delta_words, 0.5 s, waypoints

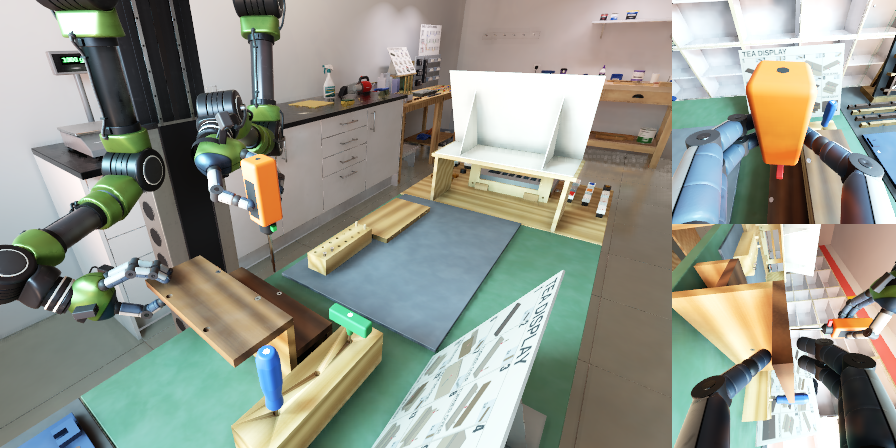R -316 392 517, 97 0 26, 0 -100 -1, 28, tips 0 -23 145, 12 22 146, -12 22 146. L -125 224 527, 67 44 -60, -70 12 -70, 35, tips 0 24 143, 12 -29 147, -12 -28 147. Base. Camera 534, -1 46 89, 100 1 0

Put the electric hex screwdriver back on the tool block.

R left 64 down 1 near 18 tipaway 0 open 2t500499500i500501500m500501500 L right 72 down 46 near 93 tipnear 3 cw 4 tipleft 2 close 15t500460476i500538484m500537484 B500500500
